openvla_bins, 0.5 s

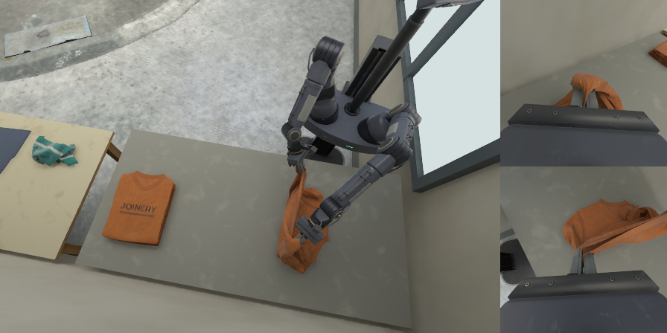R 245 19 1126, 34 73 59, -54 67 -51, 3. L 178 327 991, -61 75 26, -71 -67 24, 4. Base. Camera 2069, 4 -38 -92

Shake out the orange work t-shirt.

122 138 157 129 127 126 1 122 138 157 132 133 128 0 128 128 128
